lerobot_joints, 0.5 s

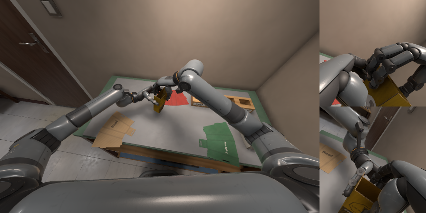R joints 31 41 -34 121 58 -70 7, 520 -30 190, -2 13 -99, 58 81 9, 55, tips 17 10 124, 27 81 125, 6 82 125, -16 84 121. L joints 34 46 -46 93 141 -34 -4, 533 -25 165, -39 -91 -14, -92 40 -4, 82, tips 17 9 123, 28 -93 125, 6 -86 125, -16 -83 121. Torso joints 666. Base. Camera 123 -3 631, 59 -2 -81, -4 -100 0
{"right_j1.pos": 31.4, "right_j2.pos": 41.0, "right_j3.pos": -34.0, "right_j4.pos": 121.4, "right_j5.pos": 57.7, "right_j6.pos": -70.4, "right_j7.pos": 7.3, "right_grip.pos": 57, "right_thumb_x.pos": 17.0, "right_thumb_y.pos": 10.1, "right_thumb_z.pos": 123.7, "right_index_x.pos": 26.7, "right_index_y.pos": 81.4, "right_index_z.pos": 124.7, "right_middle_x.pos": 5.6, "right_middle_y.pos": 81.9, "right_middle_z.pos": 124.7, "right_ring_x.pos": -15.9, "right_ring_y.pos": 83.5, "right_ring_z.pos": 121.3, "left_j1.pos": 33.6, "left_j2.pos": 45.7, "left_j3.pos": -45.5, "left_j4.pos": 93.5, "left_j5.pos": 141.3, "left_j6.pos": -34.0, "left_j7.pos": -4.4, "left_grip.pos": 86, "left_thumb_x.pos": 16.8, "left_thumb_y.pos": 9.1, "left_thumb_z.pos": 122.5, "left_index_x.pos": 27.8, "left_index_y.pos": -93.1, "left_index_z.pos": 125.3, "left_middle_x.pos": 5.6, "left_middle_y.pos": -86.2, "left_middle_z.pos": 124.9, "left_ring_x.pos": -15.9, "left_ring_y.pos": -83.4, "left_ring_z.pos": 121.0, "t1.pos": 665.8, "forward.pos": 0.0, "left.pos": 0.0, "turn_left.pos": 0.0}

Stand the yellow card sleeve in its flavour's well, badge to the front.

{"right_j1.pos": 31.2, "right_j2.pos": 40.7, "right_j3.pos": -34.4, "right_j4.pos": 120.6, "right_j5.pos": 57.8, "right_j6.pos": -70.0, "right_j7.pos": 7.0, "right_grip.pos": 40, "right_thumb_x.pos": 17.0, "right_thumb_y.pos": 17.6, "right_thumb_z.pos": 123.7, "right_index_x.pos": 26.3, "right_index_y.pos": 71.8, "right_index_z.pos": 124.7, "right_middle_x.pos": 5.6, "right_middle_y.pos": 72.1, "right_middle_z.pos": 124.7, "right_ring_x.pos": -15.4, "right_ring_y.pos": 73.9, "right_ring_z.pos": 121.3, "left_j1.pos": 33.6, "left_j2.pos": 45.7, "left_j3.pos": -45.5, "left_j4.pos": 93.4, "left_j5.pos": 141.3, "left_j6.pos": -34.0, "left_j7.pos": -4.4, "left_grip.pos": 70, "left_thumb_x.pos": 16.8, "left_thumb_y.pos": 1.5, "left_thumb_z.pos": 124.2, "left_index_x.pos": 28.8, "left_index_y.pos": -91.7, "left_index_z.pos": 125.5, "left_middle_x.pos": 5.6, "left_middle_y.pos": -77.2, "left_middle_z.pos": 123.9, "left_ring_x.pos": -16.0, "left_ring_y.pos": -82.7, "left_ring_z.pos": 120.9, "t1.pos": 665.8, "forward.pos": 0.0, "left.pos": 0.0, "turn_left.pos": 0.0}
